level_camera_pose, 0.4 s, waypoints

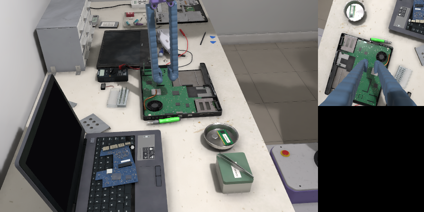R 10 630 975, 4 100 -6, -97 3 -24, 24. Camera 748, -1 62 78, 100 2 0
R503657494504600494403503476024

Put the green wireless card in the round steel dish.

R484660529501600500400501494024
